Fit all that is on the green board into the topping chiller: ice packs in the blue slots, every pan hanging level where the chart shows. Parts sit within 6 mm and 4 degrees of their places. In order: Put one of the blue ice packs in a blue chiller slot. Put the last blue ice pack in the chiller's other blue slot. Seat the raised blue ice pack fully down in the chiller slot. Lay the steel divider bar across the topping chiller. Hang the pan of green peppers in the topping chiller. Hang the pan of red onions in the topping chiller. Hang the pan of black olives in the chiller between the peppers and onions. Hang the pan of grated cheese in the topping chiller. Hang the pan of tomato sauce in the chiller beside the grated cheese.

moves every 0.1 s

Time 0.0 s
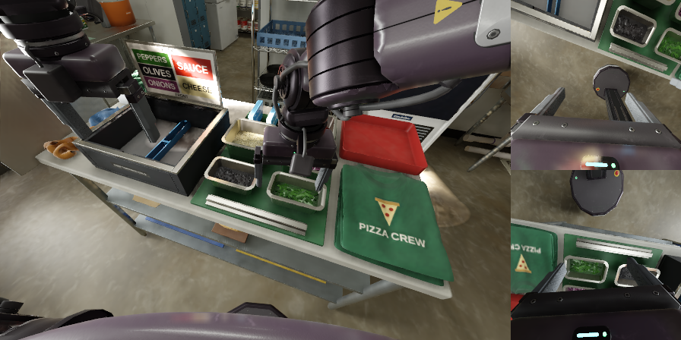C550 R518582308500600500400500508110e572483254 L444553312500600500600500492110e407488245 E505549

R501499499 L501499499
R501498499 L501498499
R501494499e499494501 L501493498e501493502
R501487498e499487502 L501487498e500487502
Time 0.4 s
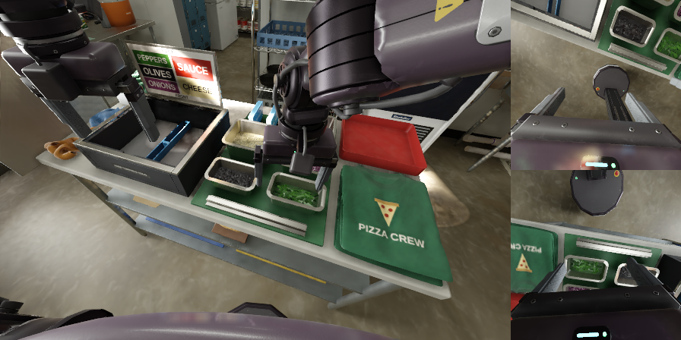C550 R518581308500600500400500508110e572483253 L444553312500600500600499492110e407488245 E505549

R501481498e500482502 L501481498e500481502
R501477498e500480501 L501477498e502478501
R501473499e499478498 L501472499e505476500
R501476499e499479499 L501475499e504478501
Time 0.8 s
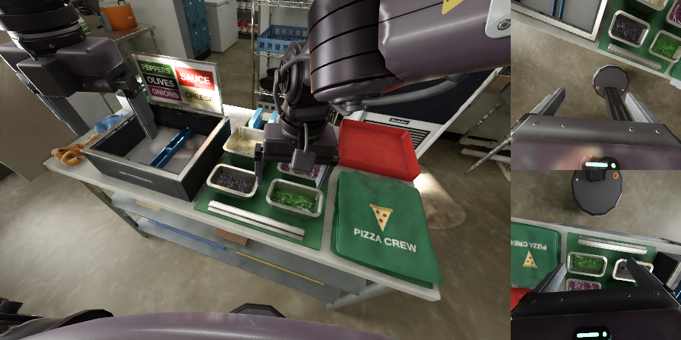C550 R518580308500600500400500508110e572484253 L444551312500600500600500492110e408489244 E505549

R501480499e499481501 L501479498e501480502
R501482499e499481503 L501482499e500481502
R500481499e499481502 L501481499e500480502
R500480498e499481501 L501480499e501480502
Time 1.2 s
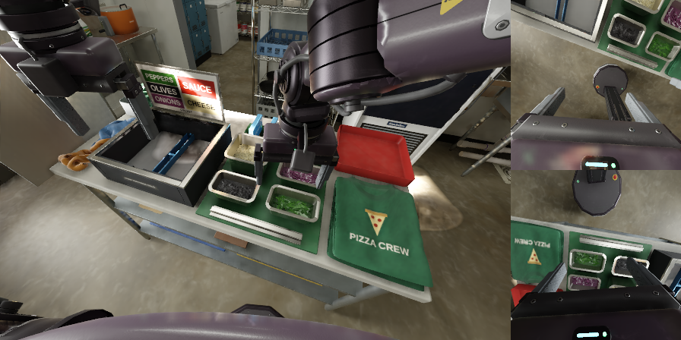C550 R518580308500600500400500508110e572484253 L444551312500600500600500492110e408489244 E505549

R501479498e500481501 L501479498e501480502
R501479498e500481501 L501480498e501480502
R501480499e499481502 L501480498e501480502
R501481499e499481502 L501481499e500480502
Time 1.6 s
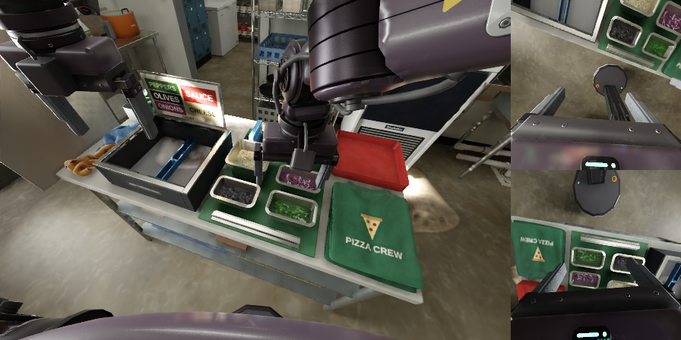C550 R518580308500600500400500508110e572484253 L444551312500600500600500492110e408489244 E505549

R501481499e499480501 L501480499e501480502
R501480499e499480501 L501480499e501480502
R501480498e499480502 L501480498e501480502
R501483498e499481503 L501482498e498481503
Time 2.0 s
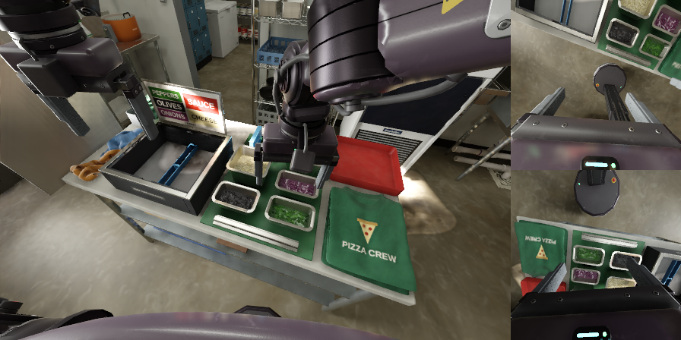C550 R518580308500600500400500508110e572484253 L444552312500600500600500492110e408489244 E505549

R501488498e499484505 L501487498e496485504
Re499492504 Le498492503
hold
hold
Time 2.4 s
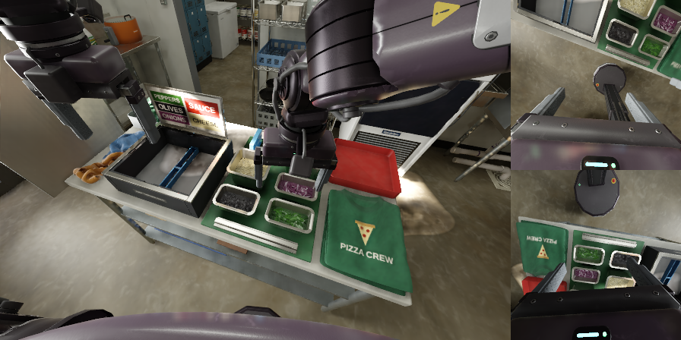C550 R518582308500600500400500508110e572483254 L444553312501600500600499492110e406488245 E505549

hold
hold
hold
B502503501
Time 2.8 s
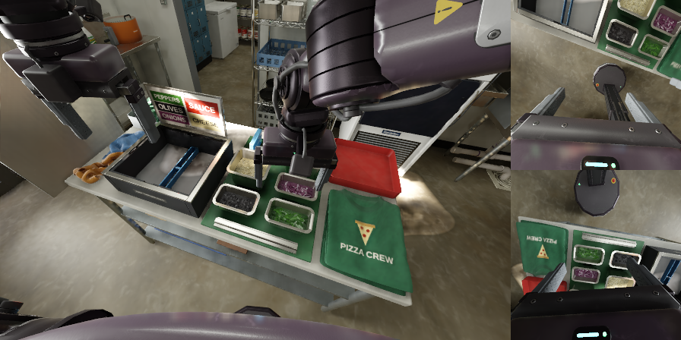C550 R518582308500600500400500508110e572483254 L444553312500600500600500492110e406488245 E505549

R501499499 B505508505
B509516509
B512523512
B516530515
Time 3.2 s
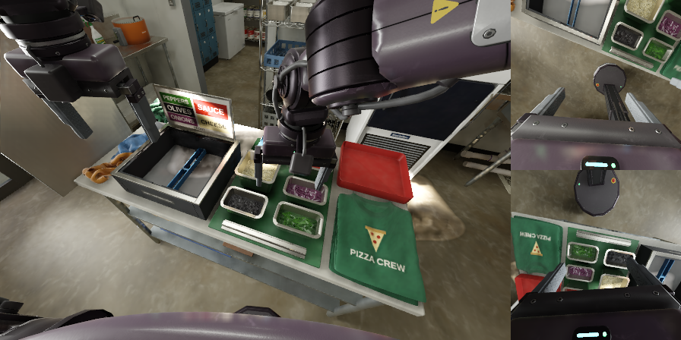C550 R518582309500600500400500508110e571483253 L444553312500600500600500492110e407488245 E505549

B520535519
B523541522
B525545524
B526549526
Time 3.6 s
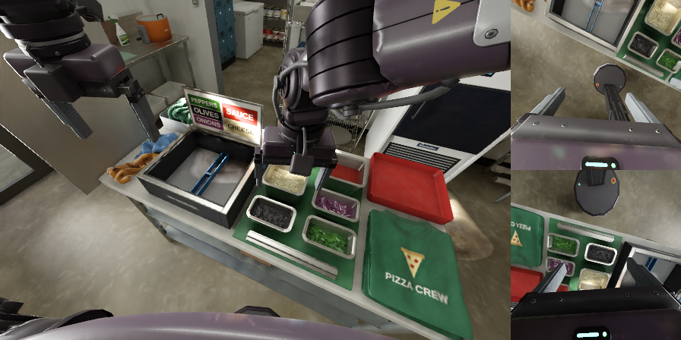C550 R518582308500600500400500508110e574483251 L444553312500600500600500492110e409488244 E505549

B528553528
B530556529
B531557530
B531557530
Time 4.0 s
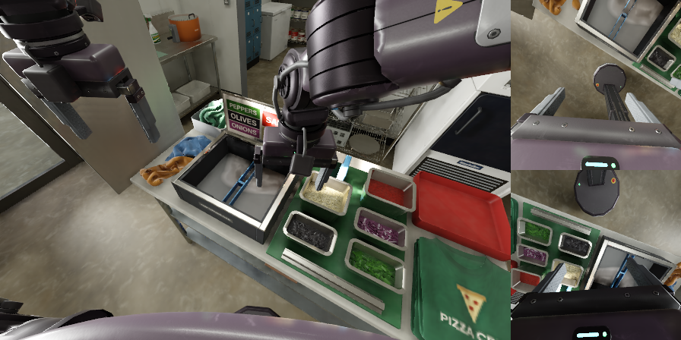C550 R518582308500600500400500508110e575483251 L444553312500600500600500492110e410488244 E505549

B530557530
B530556530
B529554529
B528552527
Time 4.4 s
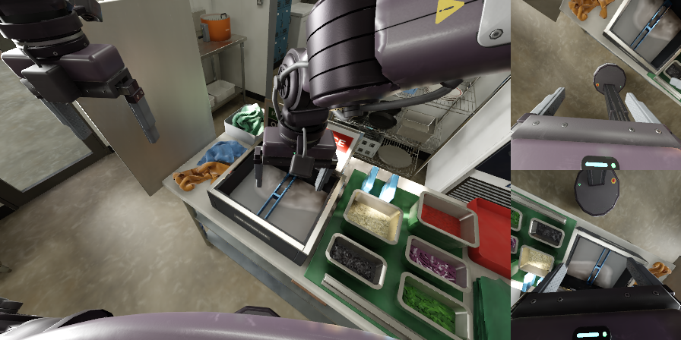C550 R518582307500600500400500508110e575483250 L444553311501600500600499492110e410488243 E505549

B526548525
B524543523
B521538521
B518533518
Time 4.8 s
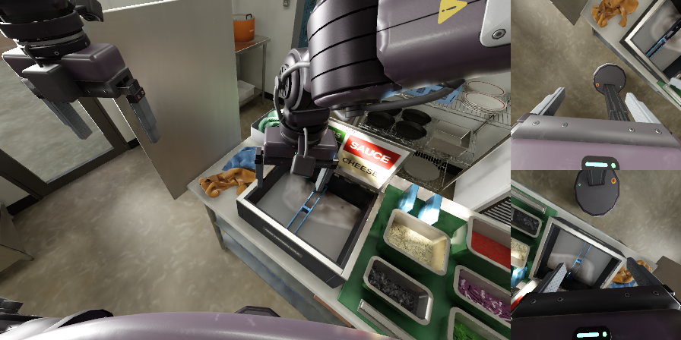C550 R519582307500600500400500508110e575483251 L445553311501600499600499492110e410488243 E505549

B514527514
B511520510
B508513507
hold
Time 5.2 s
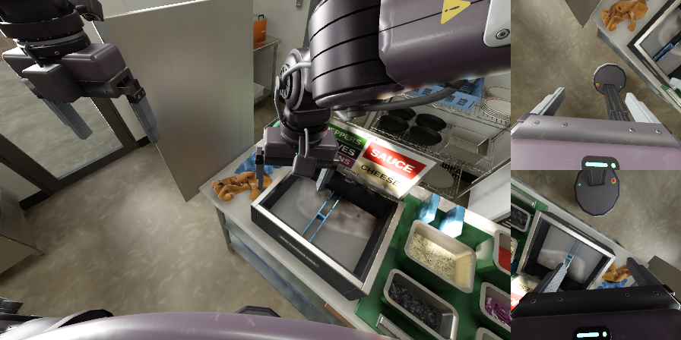C550 R519582307500600500400501508110e574483252 L445553311501600500600499492110e408488244 E505549

hold
hold
hold
hold
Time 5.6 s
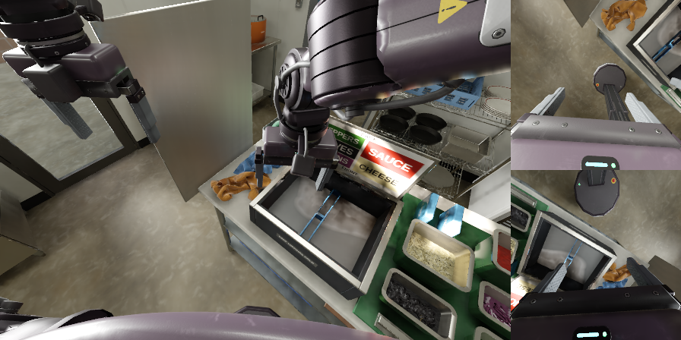C550 R518582308500600500400500508110e571483254 L444553312500600500600500492110e406488245 E505549

hold
hold
hold
hold
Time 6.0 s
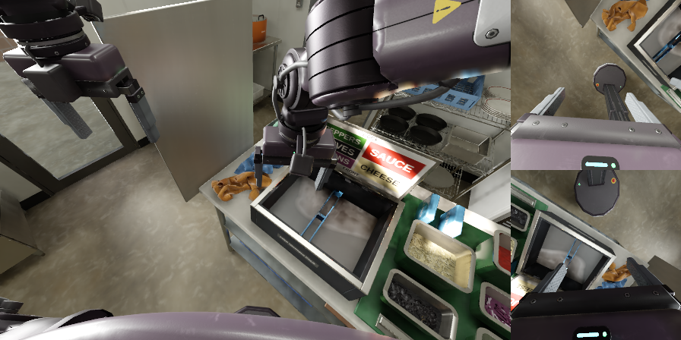C550 R518582308500600500400500508110e572483253 L444553312501600500600499492110e407488245 E505549

hold
hold
E489501
E464502
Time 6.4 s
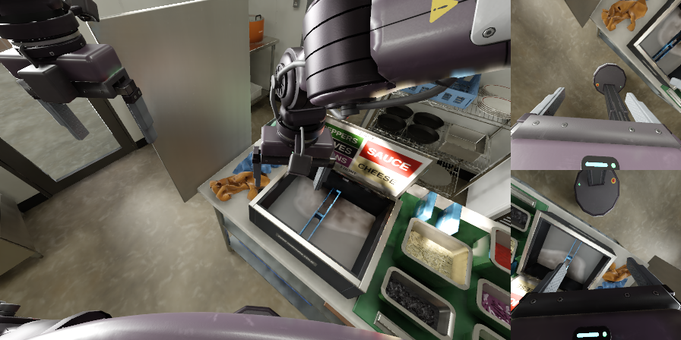C550 R516582308500600500400500505110e571483256 L442553310500600500600500495110e406488243 E503549

E431503
E399504
E378505
E371506
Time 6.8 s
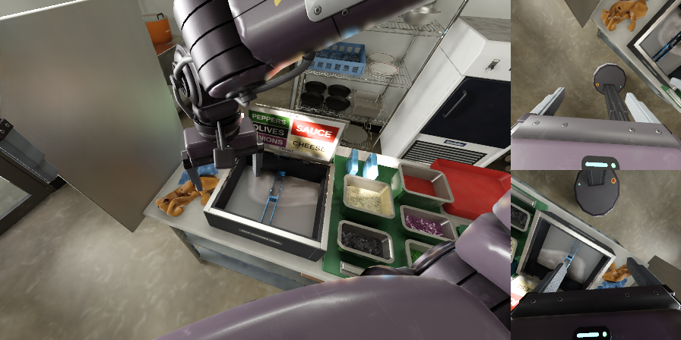C551 R481581308500600500407500463110e554482283 L413553278501600500593499537110e410488202 E478550

E379506
E401505
E435503
hold
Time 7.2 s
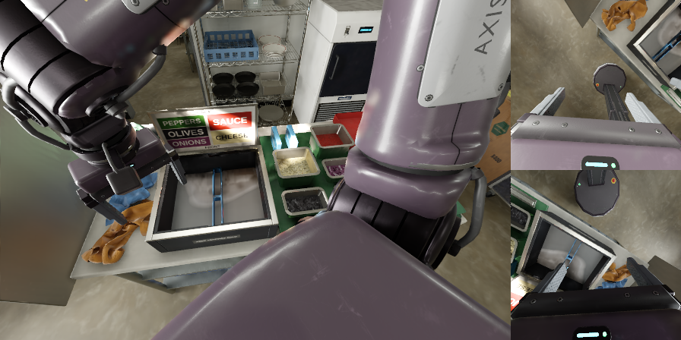C552 R452581294500600500430500429110e528482300 L401552240501600500570500571110e428487168 E455552

hold
hold
hold
hold
hold
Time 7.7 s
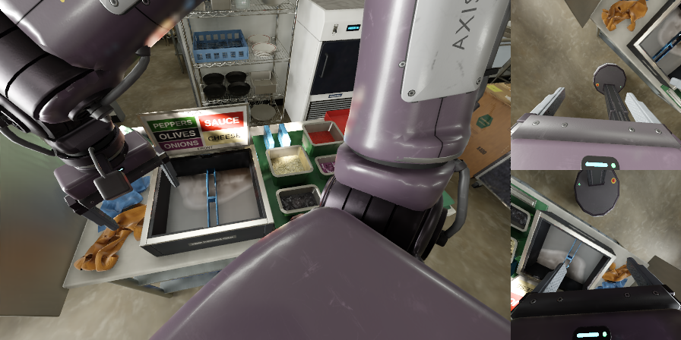C552 R450581292500600500432500427110e526482300 L401552237501600500568500573110e430487166 E453552

R507511505500500500460e497506514
R514524512500501500460e496513529
R519534519500506500460e497521539
R523540523501513501500e499523539
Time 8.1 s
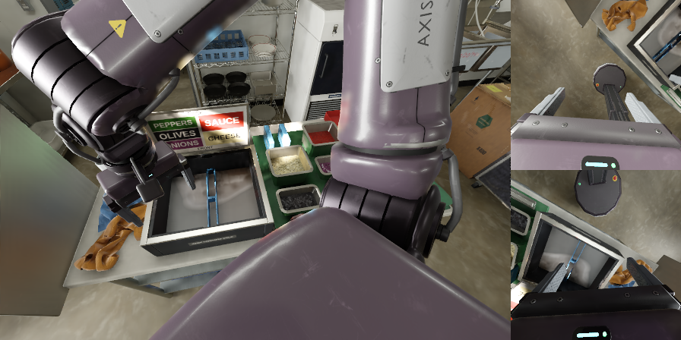C552 R456593299500600500427500432103e525487312 L401552237501600500568499573110e430487166 E453552

R526542525503519501500e501525536
R527540525503523501460e502526533
R527539524503525501472e506529533
R527538525503526502500e511537536
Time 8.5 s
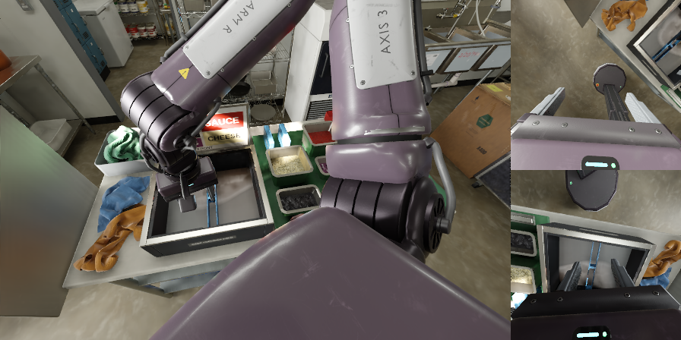C552 R467611310499600504408501462054e527499327 L401552237501600500568500573110e430487166 E453552

R529537527503527502500e518545538
R530535529503528502500e524549535
R531533530503529503500e532551529
R532531531503530504500e538551520
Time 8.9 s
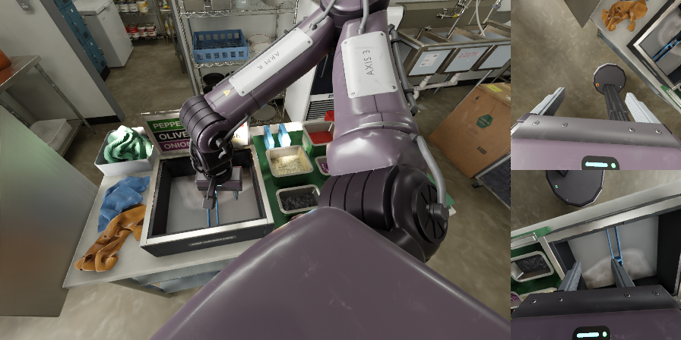C552 R480627323498600508400498506054e539521342 L401552237501600500568500573110e430487165 E453552

R533528532504532504500e545546512
R534524533504533504500e547542503
R534520534503533505500e549535494
R534516534503534506500e548533488
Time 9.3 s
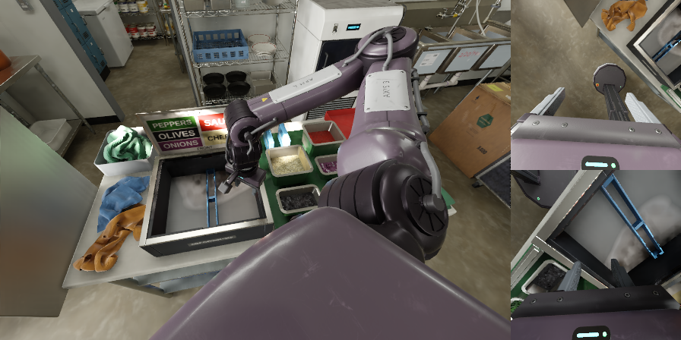C552 R495637338497599514416490554054e561539343 L401552237501600500568500573110e430487165 E453552

R534511534503534506500e547531483
R535507534503533506500e543523478
R534505534503533507500e538519476
R533503534503533507500e533516476
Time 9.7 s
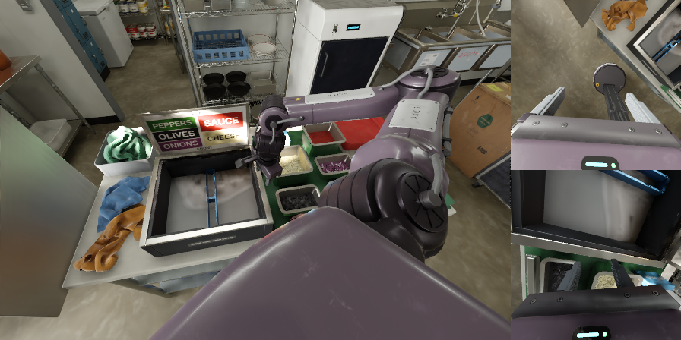C552 R510641354496598519456481587054e581551333 L401552237501600500568500573110e429487165 E453552

R533503534503533507500e527513478
R532503535503533508500e521509480
R529504537502533509500
R525504540502533509500
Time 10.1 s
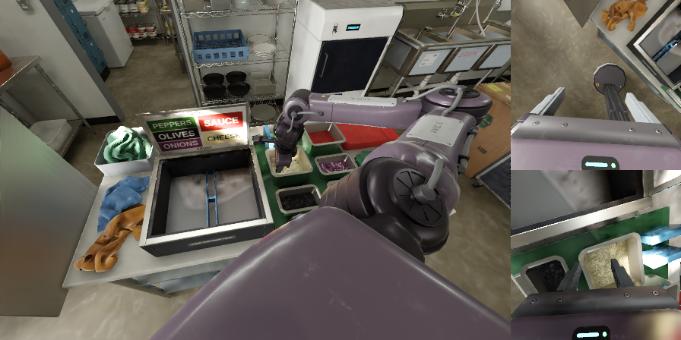C552 R524643371495597525507476597054e591556324 L401552237500600500568500573110e429487166 E453552

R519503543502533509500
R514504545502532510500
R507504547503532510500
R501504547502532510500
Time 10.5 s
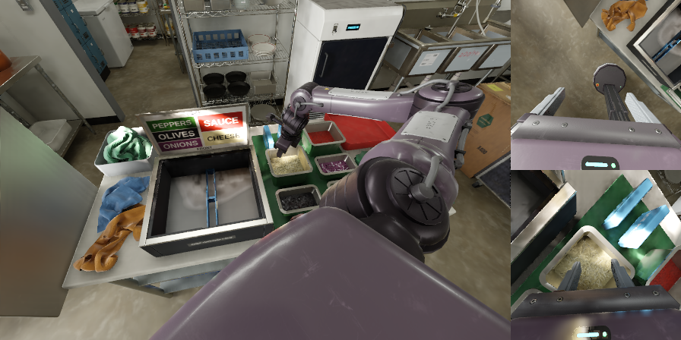C552 R529646392494595530557478579054e589555326 L401552237500600500568500573110e429487166 E453552

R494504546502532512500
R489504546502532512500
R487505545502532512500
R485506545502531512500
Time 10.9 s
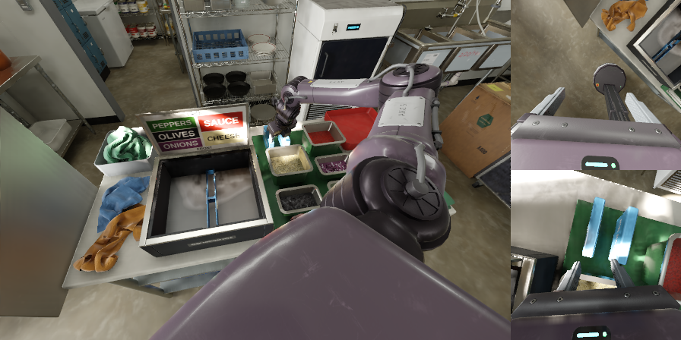C552 R525649413493593535591491541054e576552336 L401552237500600500568500573110e429487165 E453552

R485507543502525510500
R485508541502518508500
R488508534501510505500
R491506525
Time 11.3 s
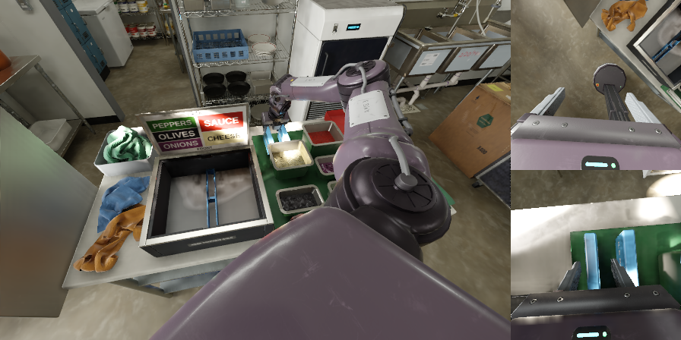C552 R519653431492592538598500519054e559554344 L401552237500600500568500573110e430487165 E453552

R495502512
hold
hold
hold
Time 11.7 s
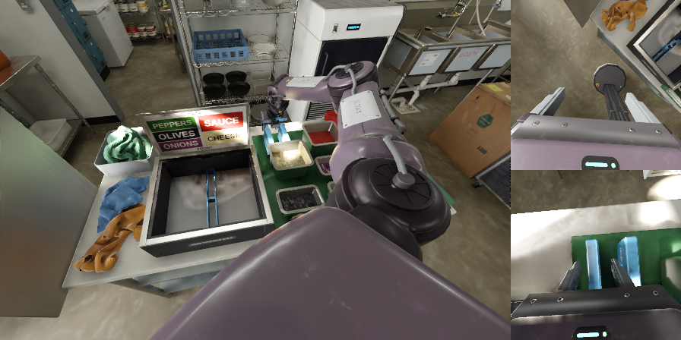C552 R518653433492592538598500519054e555555346 L401552236500600500568500573110e430487165 E453552

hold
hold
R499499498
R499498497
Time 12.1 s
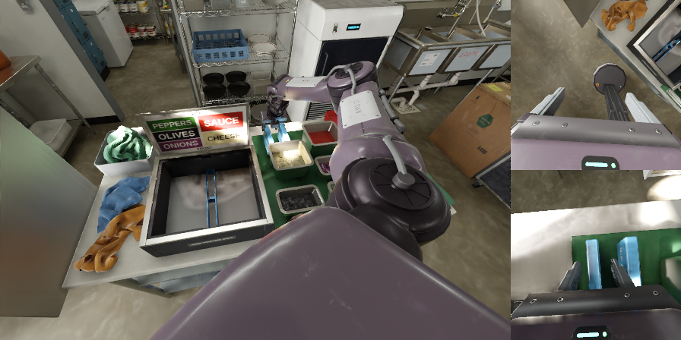C552 R518653433492592538598500519054e555555346 L401552237501600500568500573110e430487165 E453552

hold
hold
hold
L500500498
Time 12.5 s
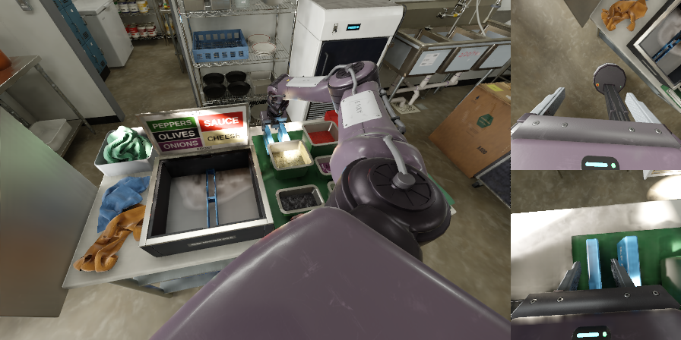C552 R518653433492592538598500519054e555555346 L401552237500600500568500573110e429487165 E453552

R499503497
R497511495500501500500
R497517495
R498519497
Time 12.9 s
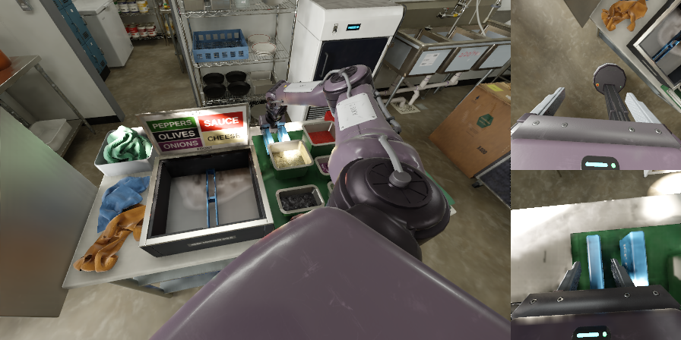C552 R517659431493592538598500518054e553557346 L401552237500600500568500573110e430487165 E453552

R499518498
R500513498
R501508498501500500460
R500503498501500500460
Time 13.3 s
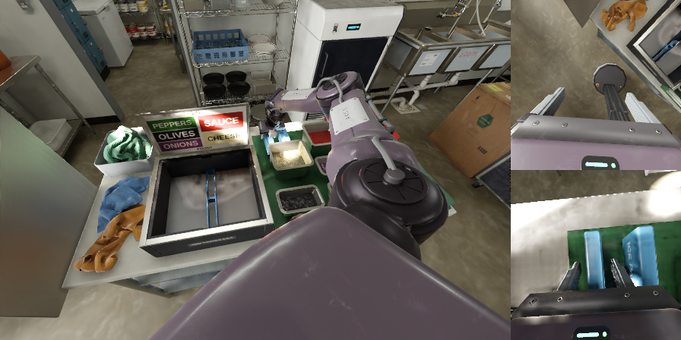C552 R517665431493592539598500518054e551560346 L401552237500600500568500573110e430487165 E453552

R500501498500500500460
hold
R500499498500500500460
R500498498500500500472
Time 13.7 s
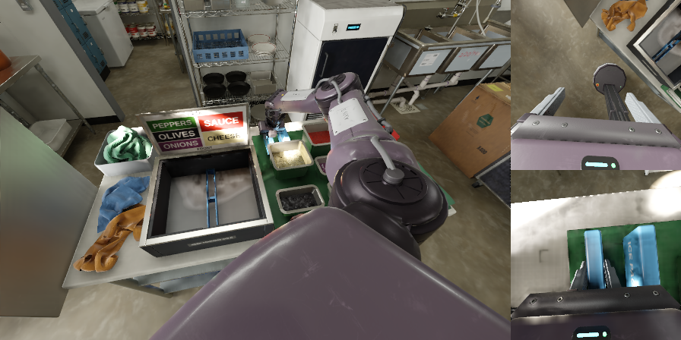C552 R517665431493592538598500518026e550561346 L401552237500600500568500573110e430487165 E453552

hold
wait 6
R501497498
hold
hold
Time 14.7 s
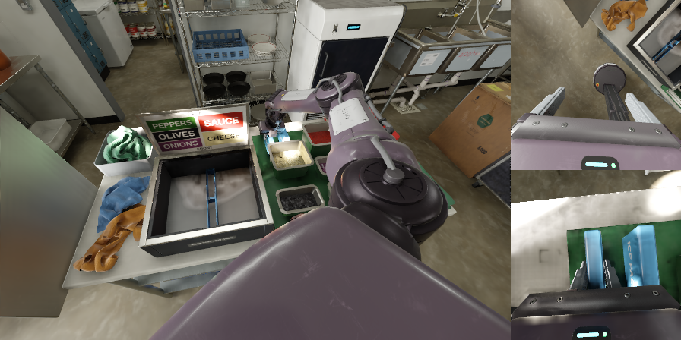C552 R517665431493592538598500518026e550561346 L401552237500600500568500573110e430487165 E453552

hold
R500485497
R500472497e506483501
R500459498e510479499
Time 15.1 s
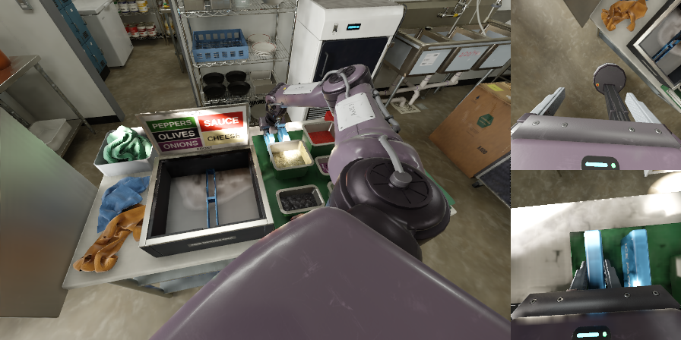C552 R517658431493592538598500518026e553557346 L401552236500600500568500573110e430487164 E453552

R500450497
R502448490
R504452480
R506466465
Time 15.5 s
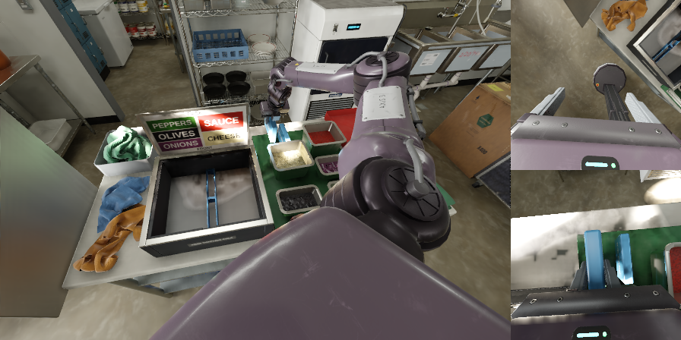C552 R518637425493592539598500518026e564549342 L401552236501600500568500573110e430487164 E453552

R508481452
R510490448
R509493447
R505495446
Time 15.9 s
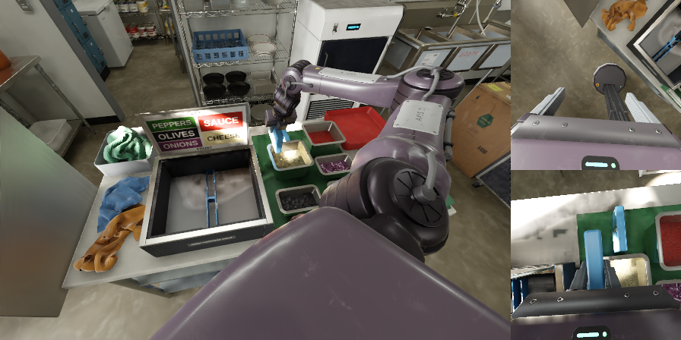C552 R522633403493592539598500518026e582552332 L401552237500600500568500573110e429487165 E453552

R500494446
R490494448
R480495452
R468496460
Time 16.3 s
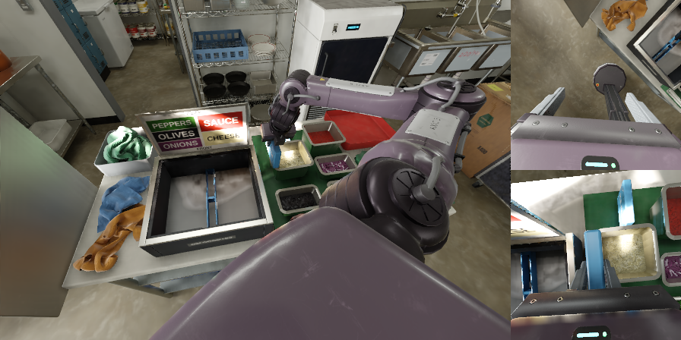C552 R516631382493592539598500518026e589554327 L401552237500600500568500573110e429487166 E453552

R458497469
R451498479e457483532
R448499486
R447498491
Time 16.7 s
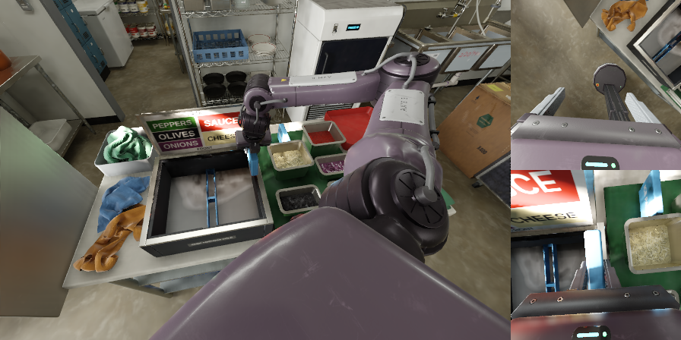C552 R494631374493592538598500518026e573548339 L401552237500600500568500573110e429487165 E453552

R448499490500500500500
R448497491
R449498491
R448498491e440492508
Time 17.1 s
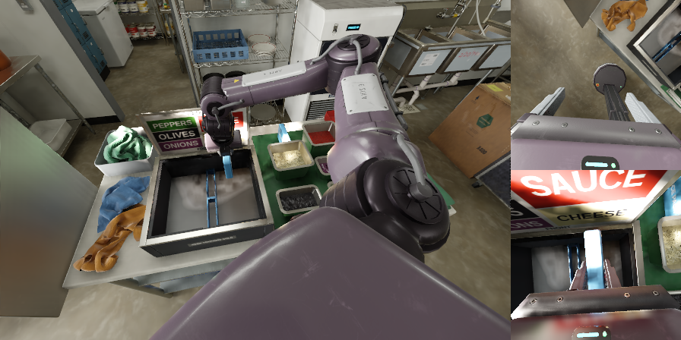C552 R471631371493592538598500518026e548543347 L401552237500600500568500573110e430487165 E453552

R449501492e442494503
R455512493
R465526494
R481536497
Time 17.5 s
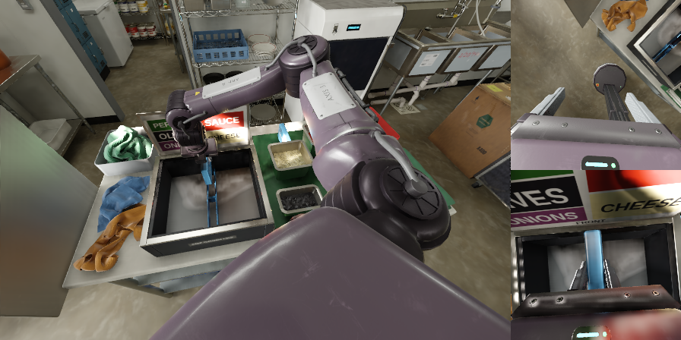C552 R453639369493592538598500518026e527544347 L401552237501600500568500573110e431487165 E453552

R496540499
R503534499
R504523499
R503511499
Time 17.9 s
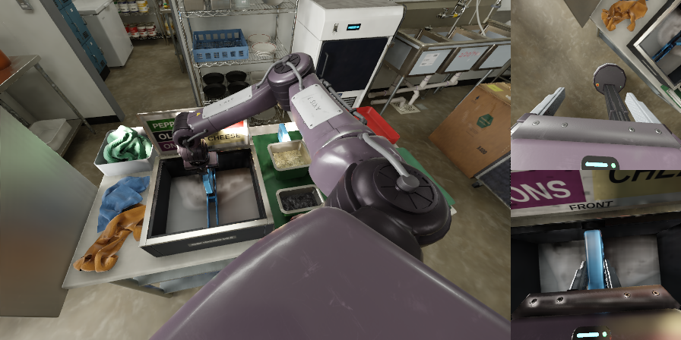C552 R452653368493592538598500518026e522551347 L401552236500600500568500573110e430487165 E453552

hold
hold
hold
hold
hold
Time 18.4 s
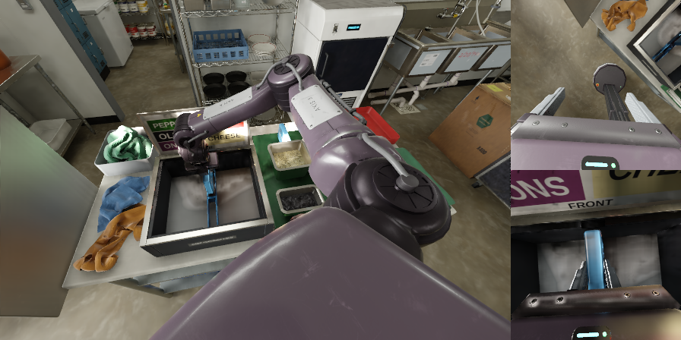C552 R453653369493592538598500518026e522552347 L401552237501600500568500573110e430487165 E453552

R502499500
hold
hold
hold
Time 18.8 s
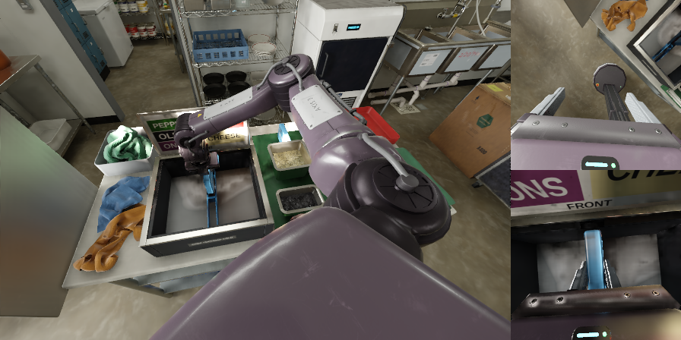C552 R453653369493592538598500518026e522552347 L401552237501600500568500573110e430487165 E453552

R500503499
R500506499
R500506498
R501504499
